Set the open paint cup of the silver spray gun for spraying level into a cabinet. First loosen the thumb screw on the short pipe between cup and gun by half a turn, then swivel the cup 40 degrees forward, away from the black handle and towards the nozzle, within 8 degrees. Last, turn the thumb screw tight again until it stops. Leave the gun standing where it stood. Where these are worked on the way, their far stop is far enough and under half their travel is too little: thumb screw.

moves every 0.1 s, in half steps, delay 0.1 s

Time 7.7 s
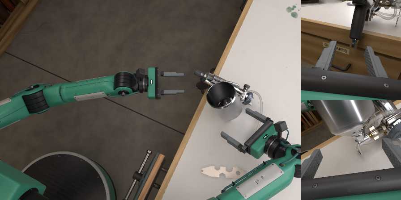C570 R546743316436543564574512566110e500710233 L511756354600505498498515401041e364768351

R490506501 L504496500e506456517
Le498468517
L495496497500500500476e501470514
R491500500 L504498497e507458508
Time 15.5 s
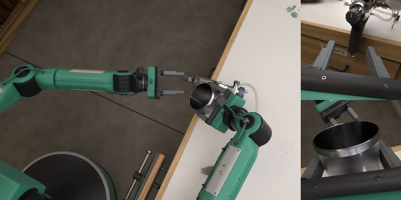C570 R524726332448559562558471576085e496698223 L507753352600508495494514401076e358753364

R525486491500504530500 L466470470501508503515e481474526
R516486479499502531500 L472474468500508504500e487474520
R504486468499500531500 L477474467500506504510e490472515
R484488450501498530500 L478478470499506502500
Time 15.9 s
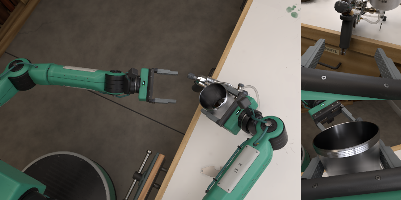C570 R529724329437546563564484575086e497701227 L501748346599511490489514402102e354750368

R469490440506498526500 L480480471499506502509
R465492439505498519500 L481482473
R471494450504498514500 L483484477501504503500
R481498471 L489492487
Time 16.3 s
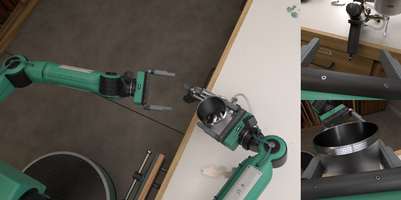C570 R523723317431535564565491576086e497708214 L498745341598512487486513402110e353747370

R491498488
hold
L496498498
hold
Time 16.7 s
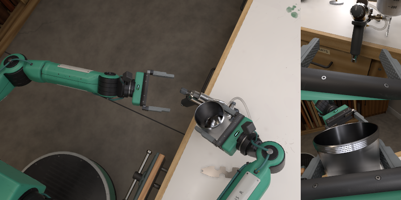C570 R523723316431534564565490576085e497710213 L498744340598513487485513402110e352746371

hold
hold
R496498498498500504500 L513508493497500496485
L528518486495502493465
L541526479491504491500
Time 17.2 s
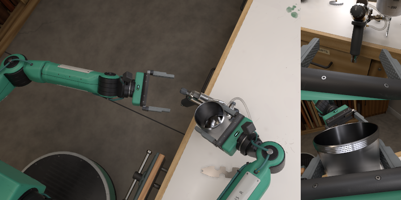C570 R523723316431534564565490576085e497710213 L500746339598511486485512402096e355749368

L547524480491502491475
L549522481493502492500
L546516482495502493490
L541510488
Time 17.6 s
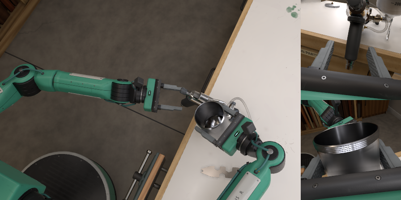C570 R523723316431534564565490576085e497710213 L510751336599504483483508402051e364750359

L533506491497500496500
L517500494
hold
hold
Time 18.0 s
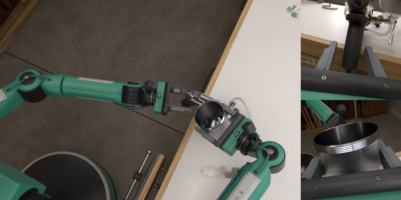C570 R523723316431534564565490576085e497710213 L516752334599502483483507402050e368747354

L496498500500500500460
L496498498500500500460
L496498498500500500460
hold
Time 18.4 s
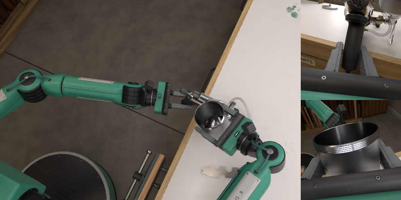C570 R523723316431534564564490576086e497710213 L516752334598502483483507402026e368747354

hold
hold
hold
R496498498498500504524
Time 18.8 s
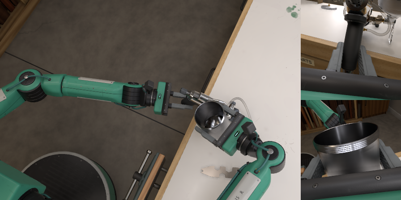C570 R523723316430534564564490576085e497710213 L516752334598502482482507402026e368746354

hold
hold
hold
R499496497
R514490483498502499500
